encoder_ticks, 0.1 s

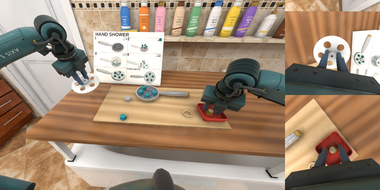R joints 86 51 -77 119 -109 99 84, 464 -219 36, 35 -13 -93, -35 -94 0, 36. L joints 102 65 -81 104 -95 96 115, 486 344 115, 31 7 -95, 93 -25 28, 25. Torso joints 250. Base. Camera 115 14 351, 78 12 -61, 16 -99 0
3031,2627,1170,3397,804,3169,3006,36,3208,2788,1122,3237,966,3144,3352,25,250,0,0,2048

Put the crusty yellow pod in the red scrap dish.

3038,2626,1176,3395,812,3177,3004,36,3208,2788,1122,3237,966,3144,3352,0,250,0,0,2048
